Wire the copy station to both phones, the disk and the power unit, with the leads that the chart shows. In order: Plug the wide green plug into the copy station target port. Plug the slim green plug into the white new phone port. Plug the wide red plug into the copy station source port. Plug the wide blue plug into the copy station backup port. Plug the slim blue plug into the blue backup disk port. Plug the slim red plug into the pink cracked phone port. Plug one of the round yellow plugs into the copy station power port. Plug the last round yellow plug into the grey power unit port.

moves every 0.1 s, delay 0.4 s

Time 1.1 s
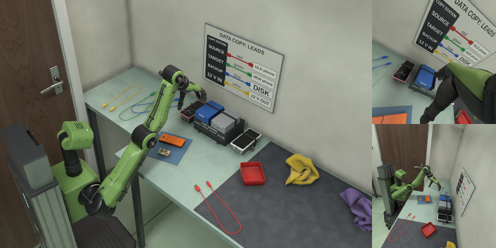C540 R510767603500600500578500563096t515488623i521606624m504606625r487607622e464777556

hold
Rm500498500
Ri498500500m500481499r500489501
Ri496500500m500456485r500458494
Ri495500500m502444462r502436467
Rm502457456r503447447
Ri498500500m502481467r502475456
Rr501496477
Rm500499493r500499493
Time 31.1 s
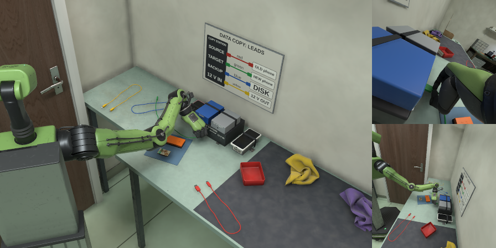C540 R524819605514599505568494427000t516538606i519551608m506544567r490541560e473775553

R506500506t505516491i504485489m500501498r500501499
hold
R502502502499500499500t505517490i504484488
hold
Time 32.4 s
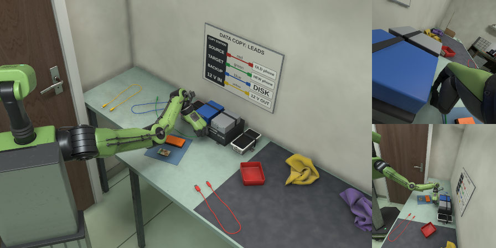C540 R524819607513599507568496427000t515539606i519551608m506545564r490542557e472774554

Rt504513492i503489491m500500502r500499502
Rt503501498i500502497m500499504r500498506
Rt502494501i499510499m500499510r500498507
Rt503492502i499511500r500498507
Rt502491503i498511502r500500504
Rt503493501i499505501m500500502
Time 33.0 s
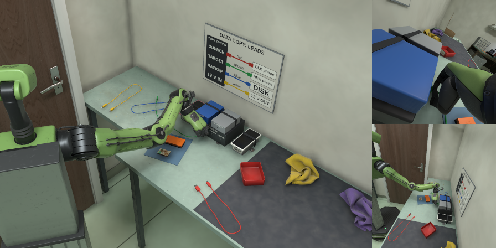C540 R524819607513599507568496427000t515539606i519552608m506544565r490541559e472774554

R500500500i500500501m500500502
Rt501500499i500498500m500500501
Rt499502500
Rt499503500
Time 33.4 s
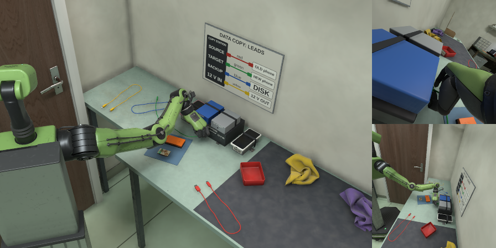C540 R525819607513599507568496427009t518530607i518564608m506544573r490540565e472774554

hold
hold
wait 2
R501500499t499502499
hold
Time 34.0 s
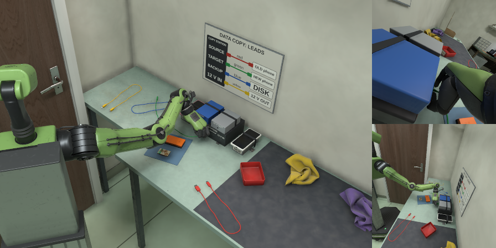C540 R525819607513599507568496427007t518531607i518563608m506543574r490540566e472774554

hold
R495489498499499498500t500501499
R490480498499498496500
R481483504503494492500
R472495510507491490500t501499500
R460502517511489491500
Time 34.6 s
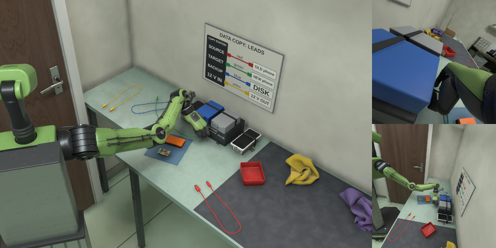C540 R524818607514599506568495427006t517532606i518563608m506543574r490540566e473774553

R454502520515488494500
R451502522517490498500
R452501521517492501500
R459497521517493502500
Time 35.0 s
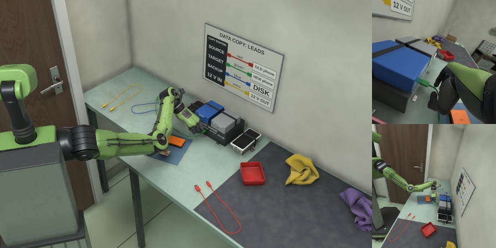C540 R514814611525595517575492435006t518532606i518563608m506543574r490540566e474781546

R470493520515493501500
R484494514509495501500
hold
R498500502
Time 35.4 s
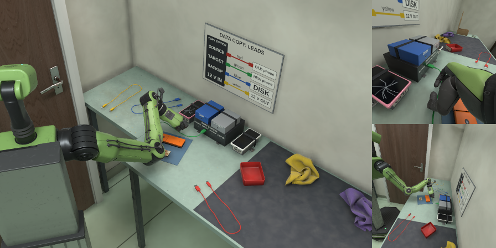C540 R495813620522588542583506445006t518532606i518563608m506543574r490540566e470788543

hold
hold
B507500501
B520500501
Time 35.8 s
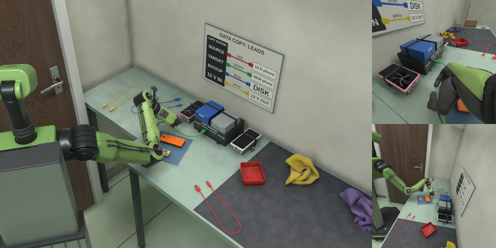C540 R491812624520584550585511449006t518532606i518563608m506543574r490540566e469789542

R499501502500500500500 B535500500
R499502504 B547500497
B556499498
B561499500
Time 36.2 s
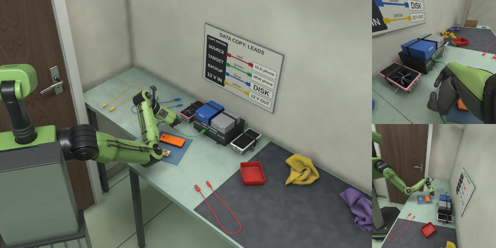C540 R488811627519584551586511450006t518532606i518563608m506543574r490540566e467789547

B564499502
B564500504
B559500503
B550499503
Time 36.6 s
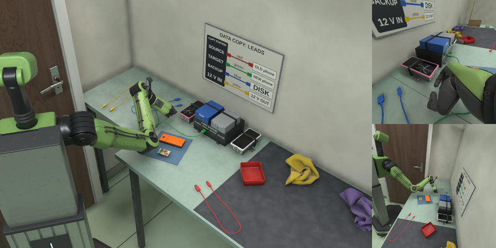C540 R483812649519584550586511450006t518532606i518563608m506543574r490540566e462789568

B538499501
B525499502
hold
hold
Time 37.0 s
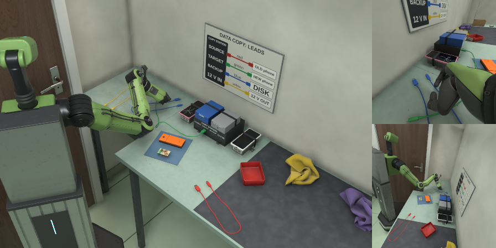C540 R475812674518584550586511451006t518532606i518563608m506543574r490540566e455789592

hold
hold
hold
B500500500
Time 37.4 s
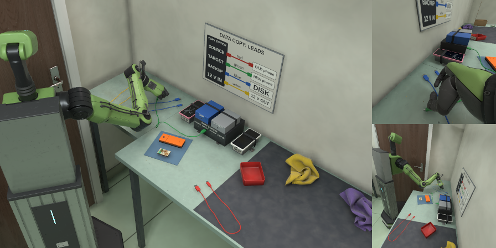C540 R473812680518584550586511451006t518532606i518563608m506543574r490540566e453789598

R500496499e500497500
R500490499e500491500
R500484500e500484500
R500479500e500479500
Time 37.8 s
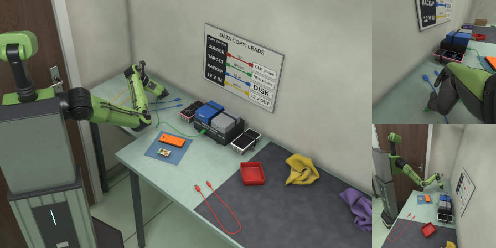C540 R473812680518584551586511451006t518532606i518563608m506543574r490540566e453789598

R500473500e500476501
R500472499e501475501
R500474500e500476501
R500475500e500476501
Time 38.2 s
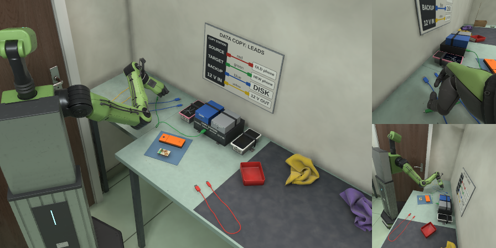C540 R473806680518584551586511451006t518532606i518563608m506543574r490540566e453783598

R500476500e500477500
R500477499e500478500
R500477499e500478500
R500477500e500477500
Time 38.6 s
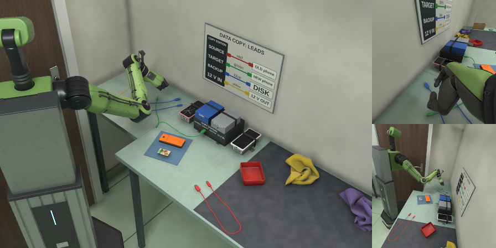C540 R473794680518584551586511451006t518532606i518563608m506543574r490540566e453773599

R500477500e500477500
R500477500e500477500
R500476500e500477500
R500477500e500477500
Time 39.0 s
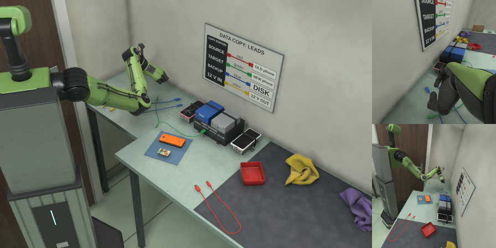C540 R473785680519584551586511451006t518532606i518563608m506543574r490540566e453763599

R500481499e500478499
R500487499e500483498
R500494499
hold
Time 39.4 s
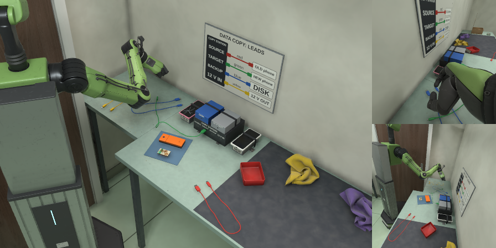C540 R473775680518584551586511451006t518532606i518563608m506543574r490540566e453753599

hold
hold
hold
R499512497498504503500
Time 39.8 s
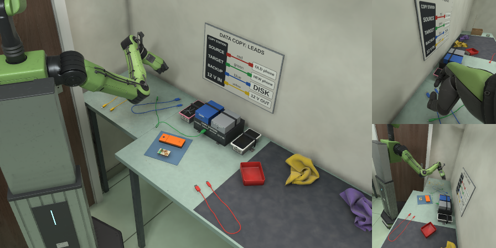C540 R473772680518584550586511451006t518532606i518563608m506543574r490540566e453749598

R498528493495509505500
R496541489492513508500
R494547486491515508500
R490549483490517508500
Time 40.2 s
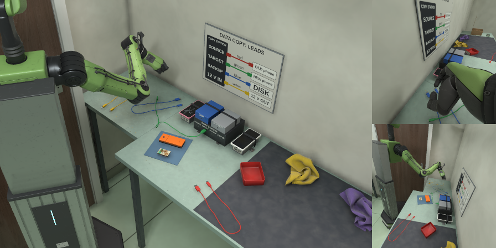C540 R473773679518585549585511449006t518532606i518563608m506543574r490540566e453749598

R487549480488517508500
R483547478487516507500
R480544477487515506500
R478539478488513505500
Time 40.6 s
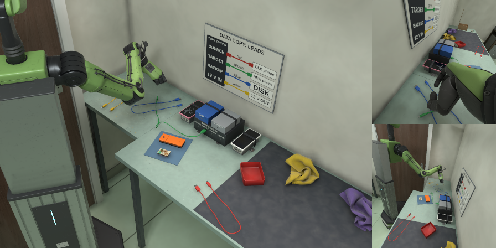C540 R471792673517592535571513431006t518532606i518563608m506543574r490540566e445754601

R479532479489511504500
R482524482491509503500
R486517486493507502500
R492509492
